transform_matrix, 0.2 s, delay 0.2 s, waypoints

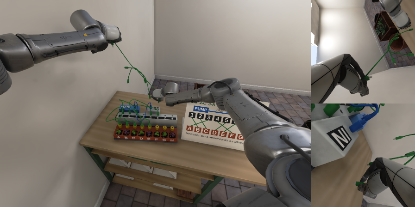R 844 -294 65, 40 -30 -87, 59 81 -1, 0, tips 17 40 133, 17 62 136, 7 48 68, -12 47 60. L 932 -42 492, 85 10 -51, -12 99 0, 0, tips 18 -40 122, 19 -61 123, 7 -49 68, -11 -47 60. Base. Head -19 42. Camera 138 -29 714, 70 -24 -67, -32 -95 0
right matrix: -0.706 0.586 0.399 0.844 0.504 0.811 -0.298 -0.294 -0.498 -0.009 -0.867 0.065; gripper: 0.000; thumb: 0.017 0.040 0.133; index: 0.017 0.062 0.136; middle: 0.007 0.048 0.068; ring: -0.012 0.047 0.060
left matrix: -0.505 -0.121 0.855 0.932 -0.059 0.993 0.105 -0.042 -0.861 0.002 -0.508 0.492; gripper: 0.000; thumb: 0.018 -0.040 0.122; index: 0.019 -0.061 0.123; middle: 0.007 -0.049 0.068; ring: -0.011 -0.047 0.060
base: 0.000 0.000 0.000
head: -0.328 0.732

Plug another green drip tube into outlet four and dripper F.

right matrix: -0.722 0.588 0.365 0.848 0.519 0.809 -0.278 -0.291 -0.458 -0.011 -0.889 0.052; thumb: 0.023 0.079 0.111; index: 0.027 0.017 0.108; middle: 0.007 0.048 0.067
left matrix: -0.497 -0.171 0.851 0.952 -0.085 0.985 0.148 -0.003 -0.864 0.001 -0.504 0.481; thumb: 0.021 -0.068 0.105; index: 0.024 -0.037 0.109; middle: 0.007 -0.048 0.068
head: -0.326 0.732
